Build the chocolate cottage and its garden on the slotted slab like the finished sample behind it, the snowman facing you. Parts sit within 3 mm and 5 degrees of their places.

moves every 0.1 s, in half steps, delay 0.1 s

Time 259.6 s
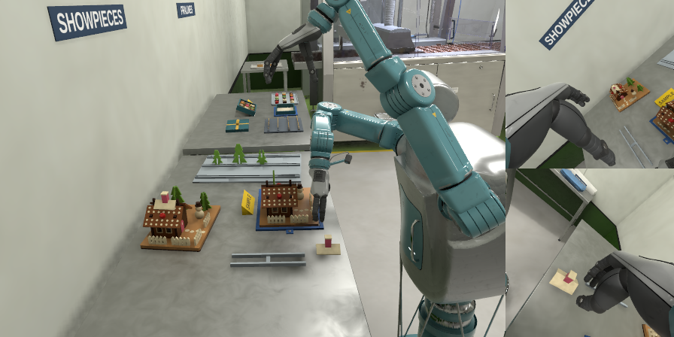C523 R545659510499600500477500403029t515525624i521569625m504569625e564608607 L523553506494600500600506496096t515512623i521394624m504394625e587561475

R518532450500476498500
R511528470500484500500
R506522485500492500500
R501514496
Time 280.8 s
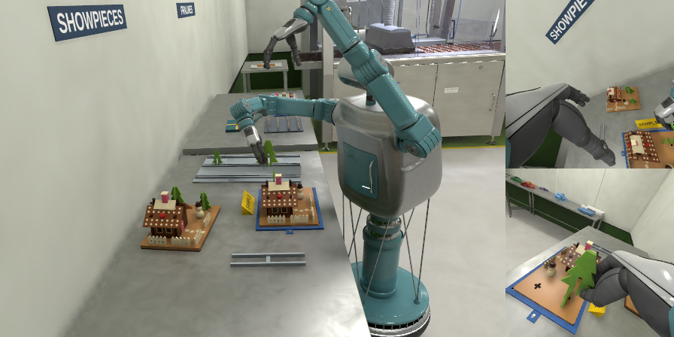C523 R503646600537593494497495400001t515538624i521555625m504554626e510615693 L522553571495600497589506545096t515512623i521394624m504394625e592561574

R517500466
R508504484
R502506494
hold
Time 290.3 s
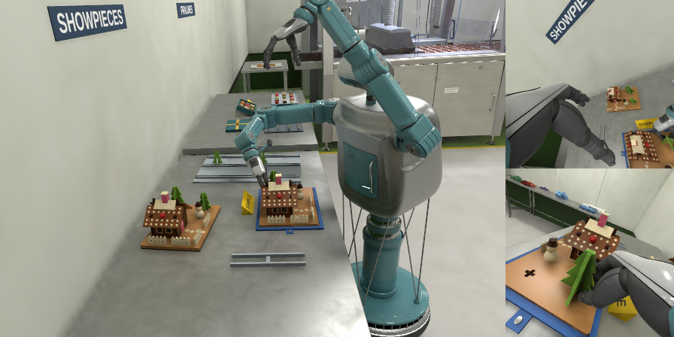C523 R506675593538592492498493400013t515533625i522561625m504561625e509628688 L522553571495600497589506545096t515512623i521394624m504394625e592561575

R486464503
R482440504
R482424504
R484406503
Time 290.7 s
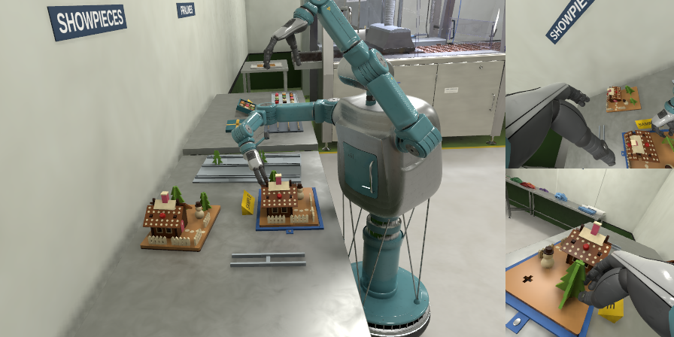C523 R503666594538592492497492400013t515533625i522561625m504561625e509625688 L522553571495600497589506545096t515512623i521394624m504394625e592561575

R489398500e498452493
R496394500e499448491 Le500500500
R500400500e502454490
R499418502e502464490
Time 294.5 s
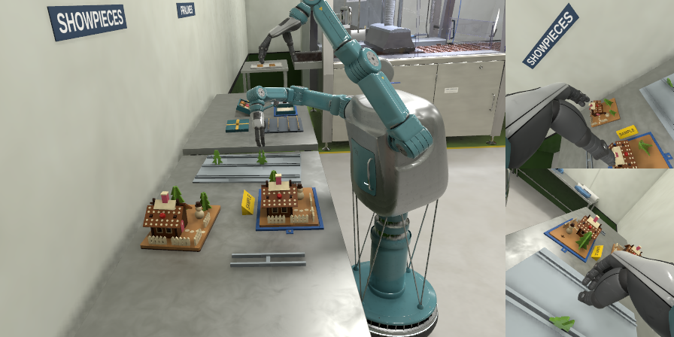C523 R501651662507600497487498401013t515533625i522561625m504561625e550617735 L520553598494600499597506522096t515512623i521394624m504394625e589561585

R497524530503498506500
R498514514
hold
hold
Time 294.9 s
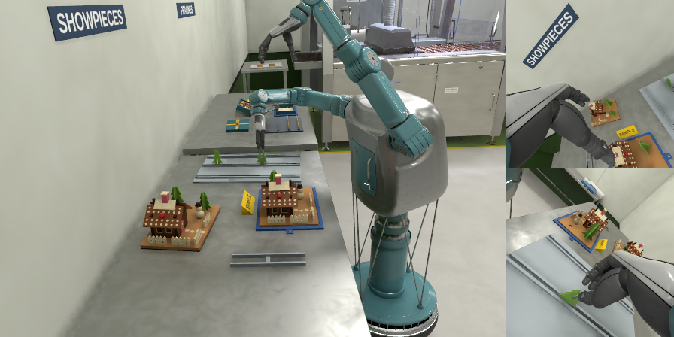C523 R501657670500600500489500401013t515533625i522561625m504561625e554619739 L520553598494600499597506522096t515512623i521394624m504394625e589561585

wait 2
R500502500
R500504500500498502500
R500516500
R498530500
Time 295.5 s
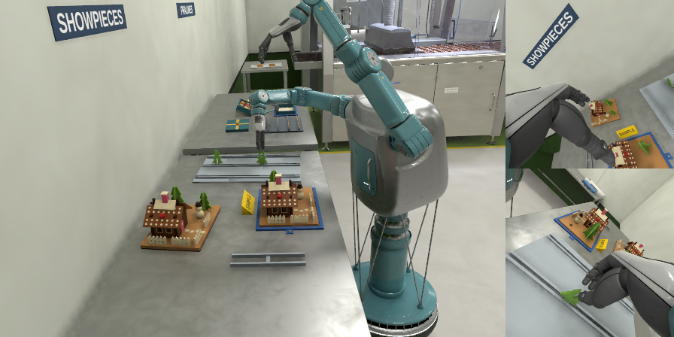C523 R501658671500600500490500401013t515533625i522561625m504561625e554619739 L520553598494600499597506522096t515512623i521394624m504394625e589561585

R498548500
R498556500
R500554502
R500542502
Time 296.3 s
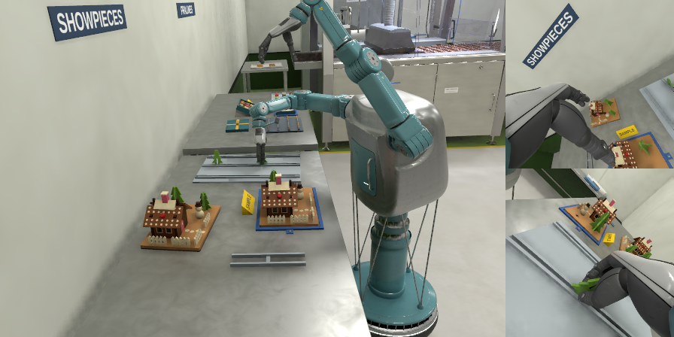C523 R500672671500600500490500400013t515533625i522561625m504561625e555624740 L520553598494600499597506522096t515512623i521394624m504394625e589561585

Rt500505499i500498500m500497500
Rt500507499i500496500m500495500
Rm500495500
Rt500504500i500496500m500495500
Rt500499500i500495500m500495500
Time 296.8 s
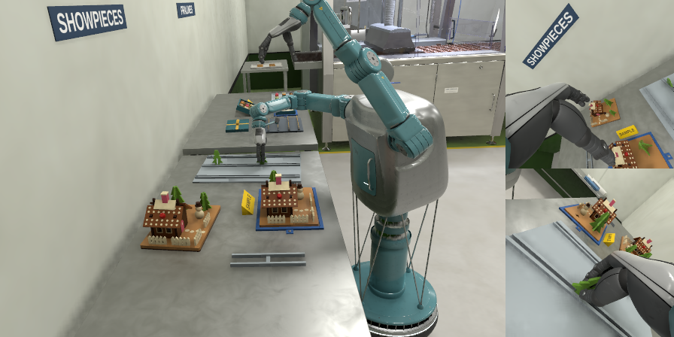C523 R500672671500600500490500400004t515538624i522558625m504557625e555624740 L520553598494600499597506522096t515512623i521394624m504394625e589561585

Rt501501499i499499499m500499499
Rt501506498i499498499
Rt501512496i499497498m500499498
Ri500495498
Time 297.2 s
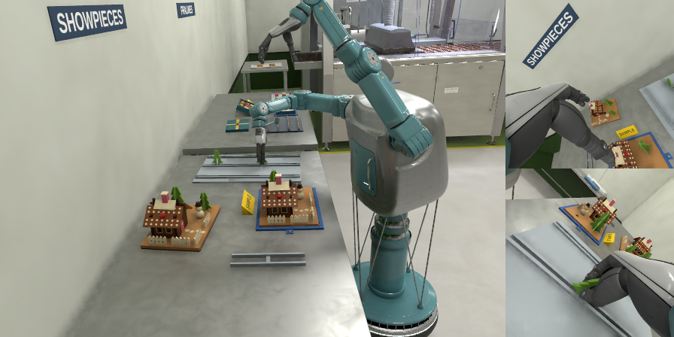C523 R500672671500600500490500400003t515538624i521556625m504556625e555624740 L520553598494600499597506522096t515512623i521394624m504394625e589561585

R500498500t501509497m501497499
R500494500
R500486500
R502480500
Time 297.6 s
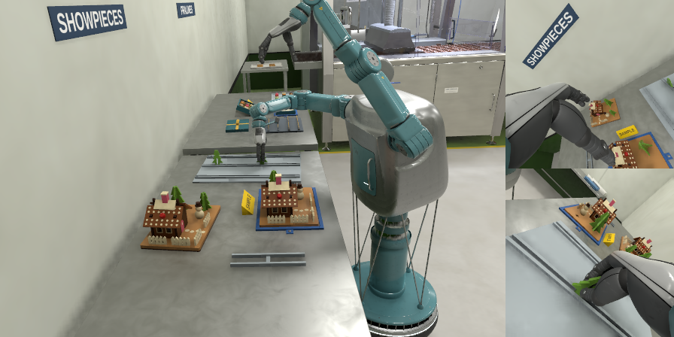C523 R500672671500600500490500400001t515539624i521556625m504556625e555624740 L520553598494600499597506522096t515512623i521394624m504394625e589561585

R502476500
R500476500502500500500
R498482498
hold
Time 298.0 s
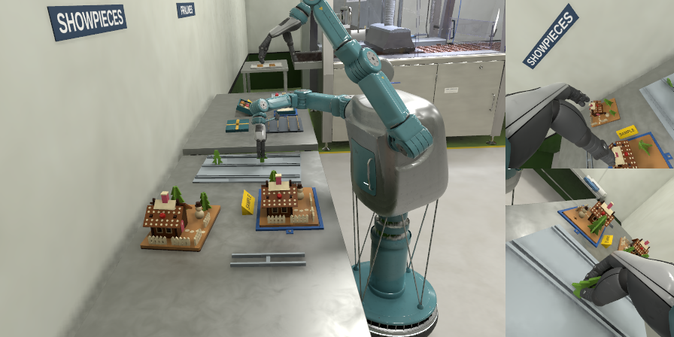C523 R501667671499600500490500401001t515539624i521556625m505556625e555623740 L520553598494600499597506522096t515512623i521394624m504394625e589561585

R500498500
hold
hold
R500498500500502500500
R502498496
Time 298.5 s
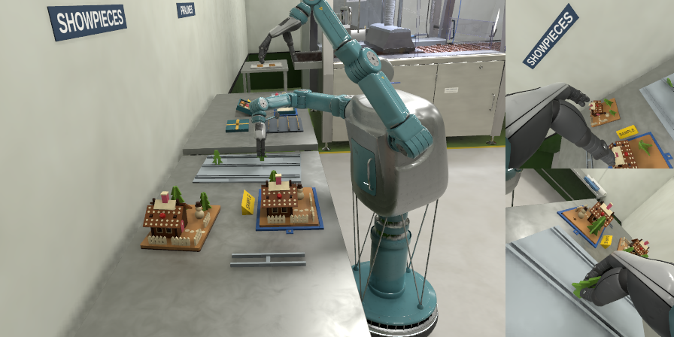C523 R501666671500600501490500401001t515539624i521556625m505556625e555622740 L520553598494600499597506522096t515512623i521394624m504394625e589561585

R505498489500506500500e500490500
R511496477500512498500
R518496462502522498500
R524500448502530496500
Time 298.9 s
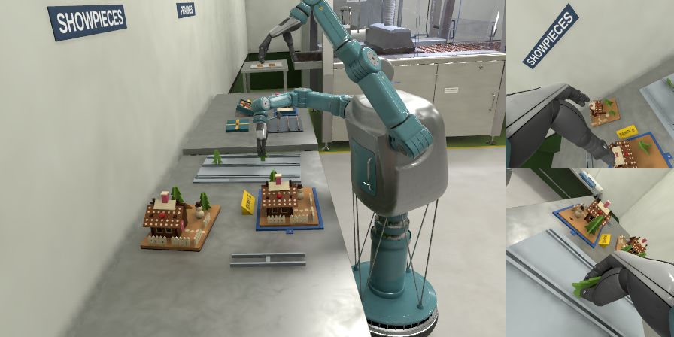C523 R502665667500600501483501401001t515539624i521556625m505556625e555621740 L520553598494600499597506522096t515512623i521394624m504394625e589561585

R527500439502534496500
R529500435502536496500
R530500433505538494500
R530502433505538494500
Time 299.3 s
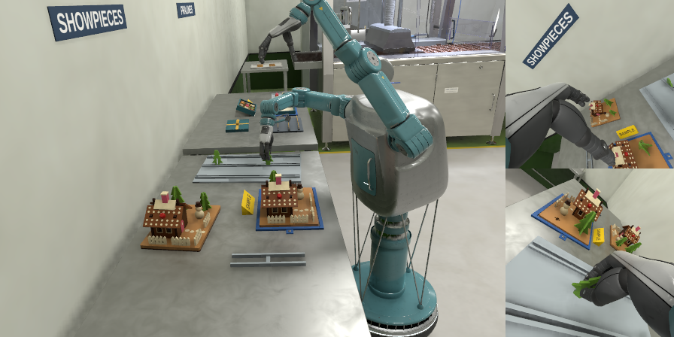C523 R508666655503600503460504409001t515539624i521556625m505556625e552620738 L520553598494600498597506522096t515512623i521394624m504394625e589561585

R530502433502540496500
R532502433502540496500e461482455
R532502433503538494500
R530502433503538494500
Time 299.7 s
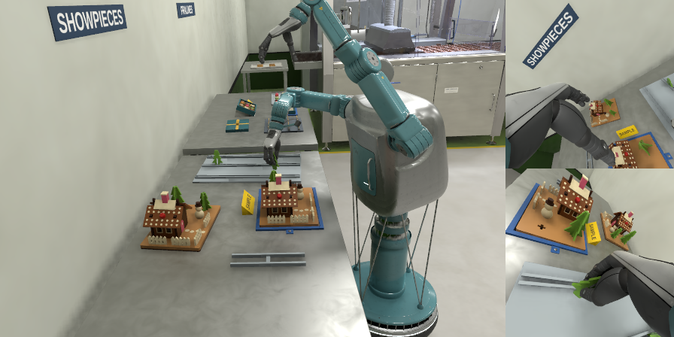C523 R515666639508600505434509425001t515539624i521556625m505556625e542616727 L520553598494600498597506522096t515512623i521394624m504394625e589561585

R530502433503540494500
R530502433502540496500
R532502433504538496500
R532502433505538494500e464482403
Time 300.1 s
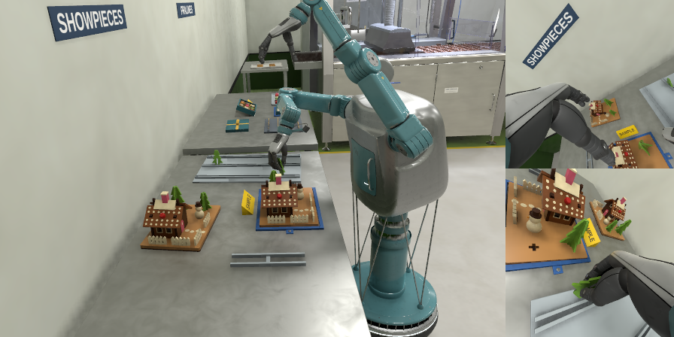C523 R520666627512599504418512444001t515539624i521556625m505556625e535615715 L520553598494600498597506522096t515512623i521394624m504394625e589561585

R530502433505538494500e471482400
R529502435502538496500e477486399 Le502500502
R529502435502538496500e485490398
R529502435502538496500
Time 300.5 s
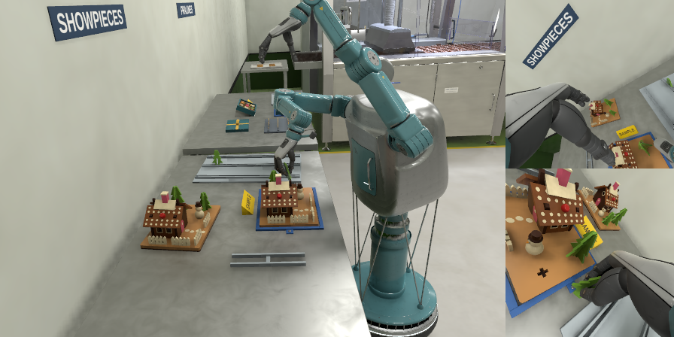C523 R527667613516599503407517468001t515539624i521556625m505556625e529612694 L520553598494600498597506522096t515512623i521394624m504394625e589561586

R529502435505538494500
R529504439504536496500
R524506450502528496500
R518510462500522498500
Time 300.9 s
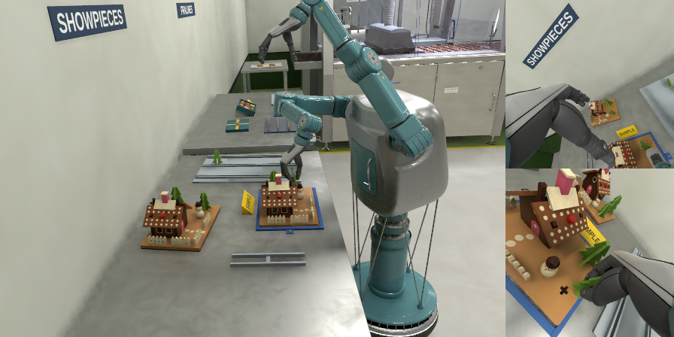C523 R533668600520598502402520494001t515539624i521556625m505556625e528611673 L520553598494600498597506522096t515512623i521394624m504394625e589561585

R511510477500514498500
R505510489
R502508496500502500500
hold
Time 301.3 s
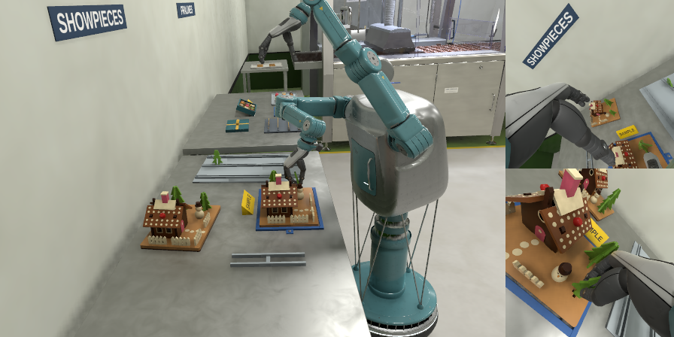C523 R535669595521598500402521502001t515539624i521556625m505556625e529612665 L520553598494600498597506522096t515512623i521394624m504394625e589561585

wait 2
R498502502
R496502502502500500500m500496498
R496504502
R496506500
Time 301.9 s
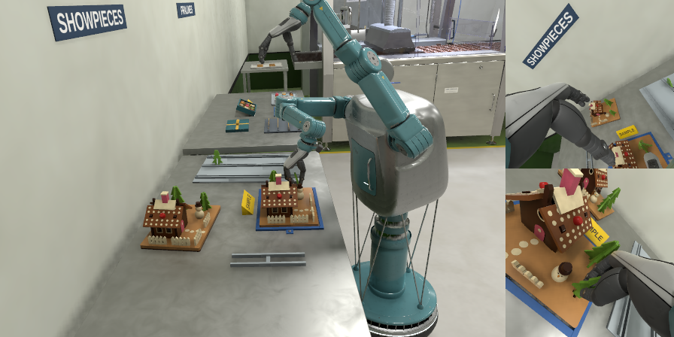C523 R534670596521598500402521503001t515539624i521556625m505556625e529613665 L520553598494600499597506522096t515512623i521394624m504394625e589561585

R496506500500500502500
R496504500500500504500
R504504500500500514500
R510504499501500524500
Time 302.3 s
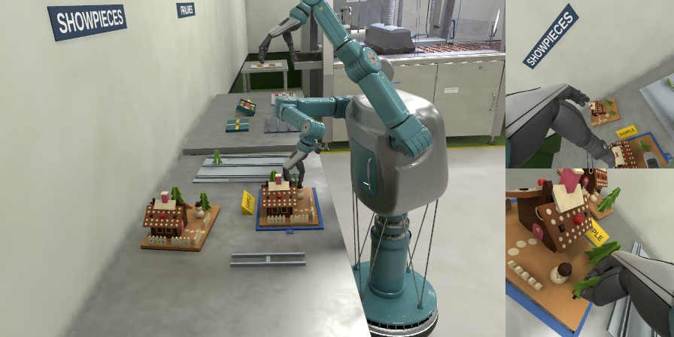C523 R534671596519598501402519503001t515539624i521556625m505556625e529613664 L520553598494600499597506522096t515512623i521394624m504394625e589561585

R512504499501500524500e509484475
R510504499500500518500
hold
hold
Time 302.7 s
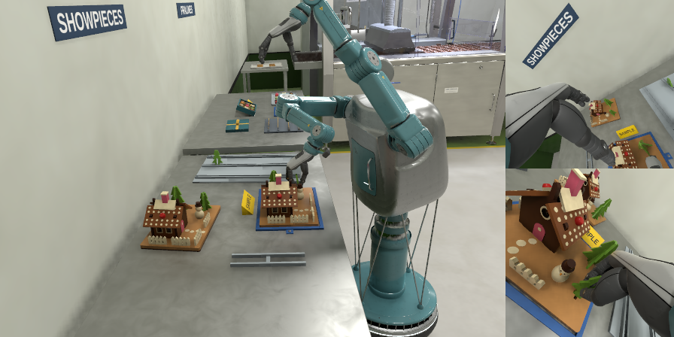C523 R535672595504600501400504503001t515539624i521556625m505556625e530611660 L520553598494600499597506522096t515512623i521394624m504394625e589561586

hold
R502502500502500504500
R504502500501500508500
R506504501498500514500
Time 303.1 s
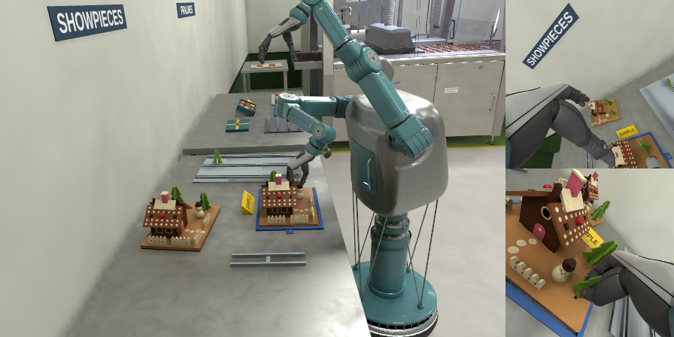C523 R535672595503600502400503503001t515539624i521556625m505556625e530610660 L520553598494600499597506522096t515512623i521394624m504394625e589561586

R508506501498500516500t500508498
R508506501498500514500
R504504500499500510500t500506498i500497499m500497499
R502502500t500502499i500499500m500499500
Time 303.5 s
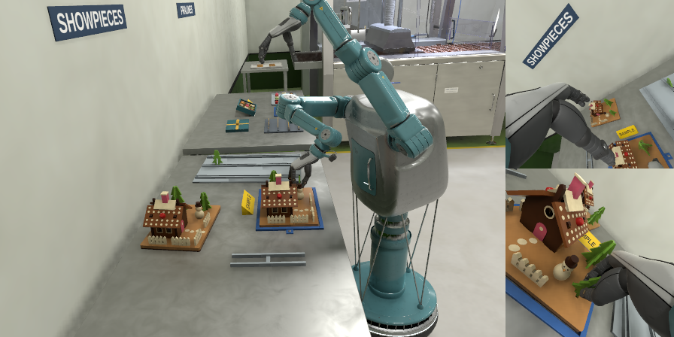C523 R536673596493600501400493503001t515539624i521556625m505556625e531610657 L520553598494600499597506522096t515512623i521394624m504394625e589561586

Rt500499500i500501500m500501500
Rt500499500i500501500m500501500
Rt500498500i500502500m500502500
Rt500497500i500503500m500503500
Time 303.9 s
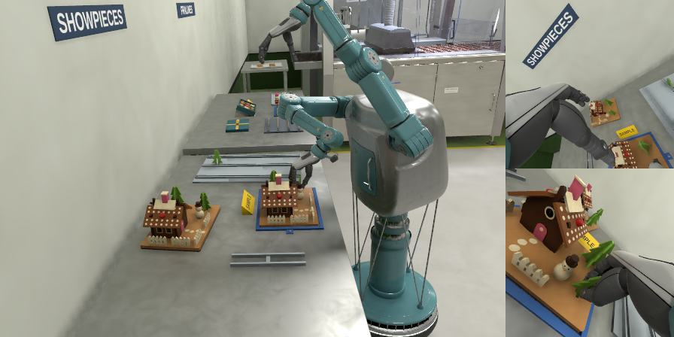C523 R536673596491600500400491503004t515538624i522558625m504557625e532610656 L520553598494600499597506522096t515512623i521394624m504394625e589561586

hold
Rt500497500m500502500
Rt500497500
Rm500501500
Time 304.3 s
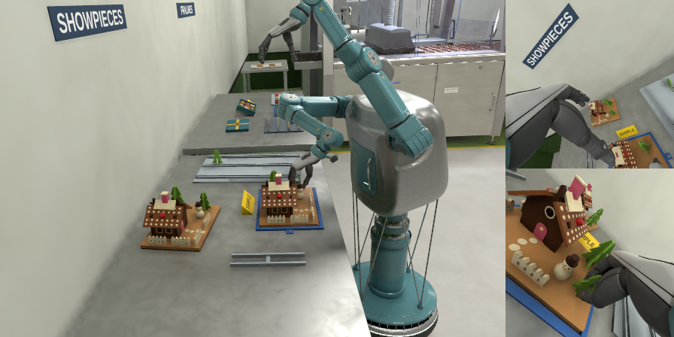C523 R537673596491600501400491503010t515535624i522560625m504560625e532610656 L520553598494600499597506522096t515512623i521394624m504394625e589561586

Ri500501500
hold
hold
hold
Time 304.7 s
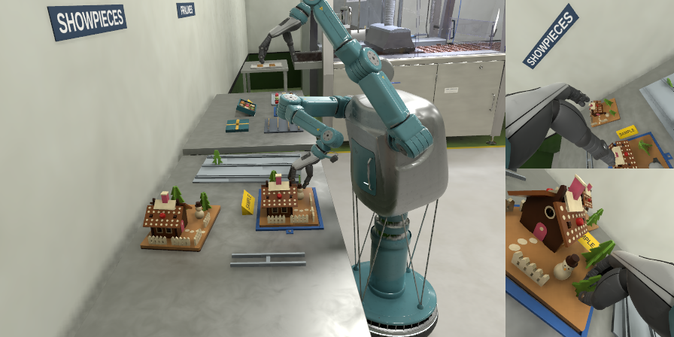C523 R537673596491600501400491503013t515533624i522561625m504561625e532610656 L520553598494600499597506522096t515512623i521394624m504394625e589561586

hold
R500498500
R500494500
R502482500e506472497
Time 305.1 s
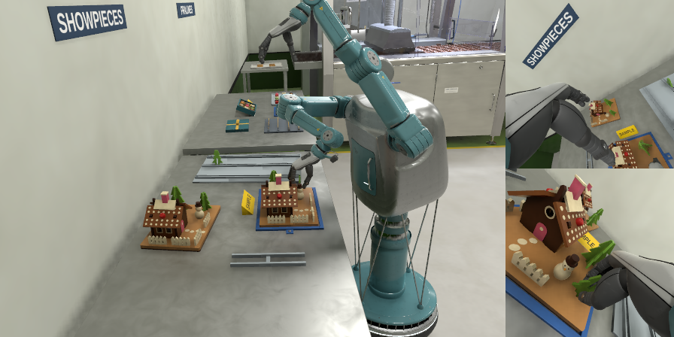C523 R537673596491600501400491503013t515533624i522561625m504561625e532610656 L520553598494600499597506522096t515512623i521394624m504394625e589561586

R504468498e511452495
R504454498e512450499 Le498500498
R504446498e514448504
R504448500e516444504
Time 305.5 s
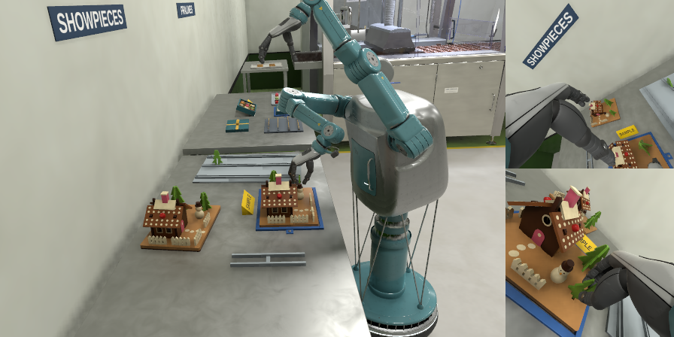C523 R537667595491600501400491503013t515533624i522561625m504561625e533603656 L520553598494600498597506522096t515512623i521394624m504394625e589561585

R504458500e514458504
R502474500
R500488500
hold
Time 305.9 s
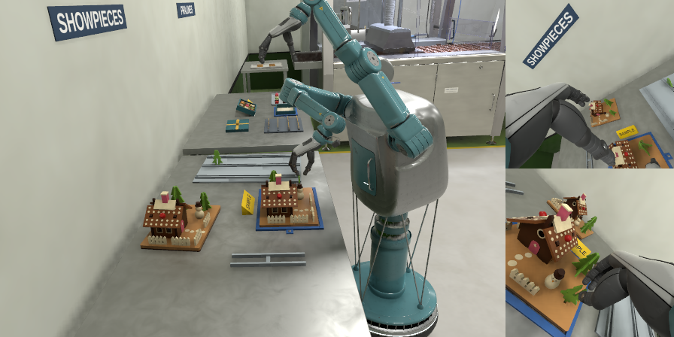C523 R538658595491600500400491503013t515533624i522561625m504561625e536594657 L520553598494600499597506522096t515512623i521394624m504394625e589561585

hold
hold
Rt500499500
Rt500495502i499507502m500497498
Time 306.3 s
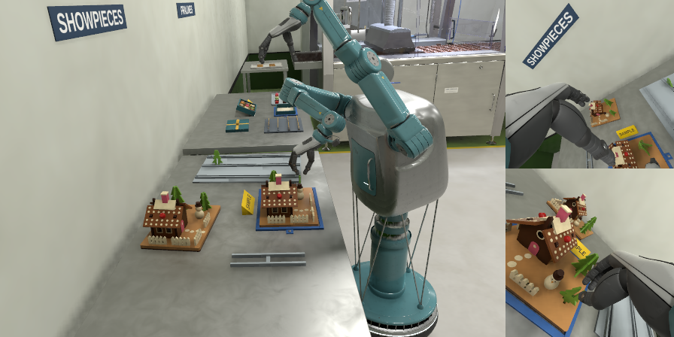C523 R538658595491600500400491503013t515533624i522561625m504561625e536594657 L520553598494600499597506522096t515512623i521394624m504394625e589561585

Rt500482503i498521503m500486485
Rt500467501i496534501m501480466
Rt500463498i495533498m502487457
Rt501471496i496524495m501497466
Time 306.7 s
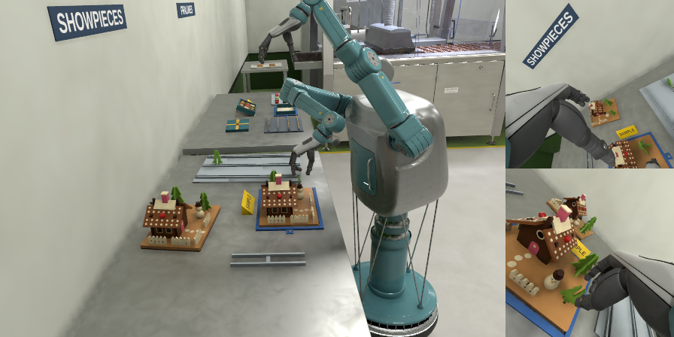C523 R538658595491600501400491503032t515516627i520582628m505546609e536594657 L520553598494600499597506522096t515512623i521394624m504394625e589561585

hold
hold
hold
hold
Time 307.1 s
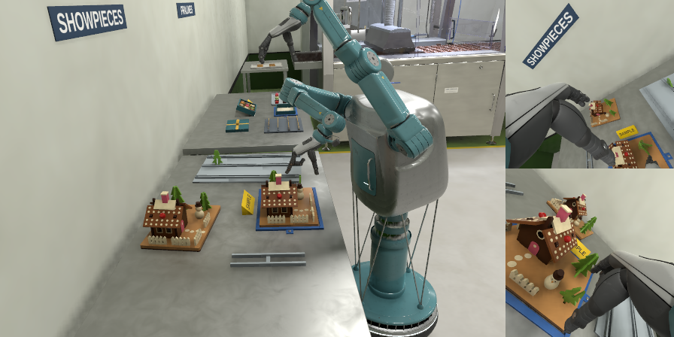C523 R538658595491600501400491503069t516488623i516602625m506544575e536594657 L520553598494600499597506522096t515512623i521394624m504394625e589561585

hold
R500498500t499510501i499495500
R498496502500502502500t499516501i499489500
R491492507500504502500t500515501i500490500
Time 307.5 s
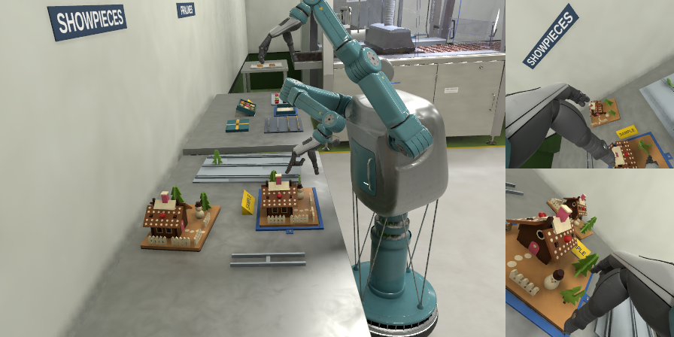C523 R538658595491600501400491503067t515490623i515600625m506544575e536594657 L520553598494600499597506522096t515512623i521394624m504394625e589561585

R484490516498508502500t500513500
R470490531496518502500t500513500i500493499
R457492544496526504500t500514500i500489500
R444498554493532505500t500512500i500488500
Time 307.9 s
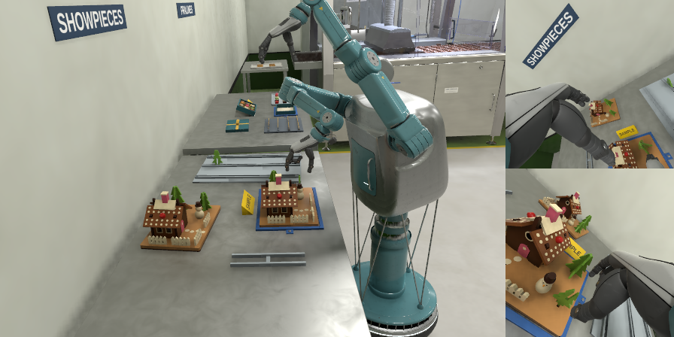C523 R533656600489599499401489512039t515511624i515587625m506543575e534594663 L520553598494600499597506522096t515512623i521394624m504394625e589561585

R437504561493534507500t500510500i500488500
R434508565491536507500t500508500i500488500e488504551
R435508563491538505500t500508500i500488500e492500549
R435506563491538505500t500509500i500488500e501486544
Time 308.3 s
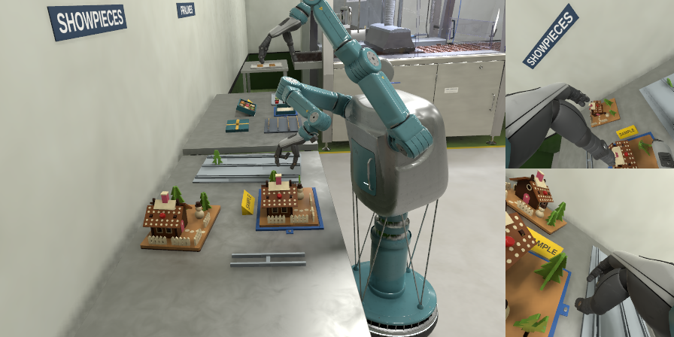C523 R520657613484599497408487537019t515523624i515572626m506543575e532595673 L520553598494600499597506522096t515512623i521394624m504394625e589561585

R435506563493536507500t500508500i500494500e501488542
R435506563493536507500t500504500i500495500e499498542
R436508565493538505500t500499500
R434508565491538507500t501503499i501493499m500500499
